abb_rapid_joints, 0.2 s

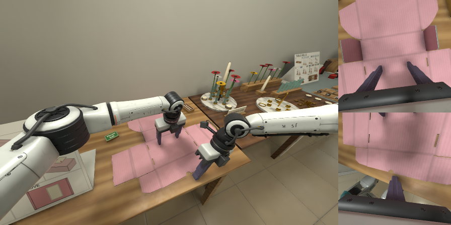R joints 101 58 -120 124 -79 54 42, 333 -153 15, -10 36 -93, 26 -89 -37, 0. L joints 87 -7 -98 61 -99 81 85, 531 -69 17, 17 5 -98, 28 -96 0, 90. Torso joints 309. Camera 154 -13 490, 78 -12 -62, -16 -99 0
T_ROB_R: MoveAbsJ [101.5,57.7,-119.8,124.3,-79.2,54.3,41.9], vmax, fine, tool0;
T_ROB_R: g_MoveTo 0.0;
T_ROB_L: MoveAbsJ [86.9,-6.8,-98.2,60.5,-99.2,80.6,85.1], vmax, fine, tool0;
T_ROB_L: g_MoveTo 89.9;
Set_torso [308.8];

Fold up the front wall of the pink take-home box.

T_ROB_R: MoveAbsJ [100.8,56.3,-119.2,122.0,-78.2,54.2,40.9], vmax, fine, tool0;
T_ROB_L: MoveAbsJ [85.6,-7.0,-99.0,60.1,-99.7,79.5,85.2], vmax, fine, tool0;
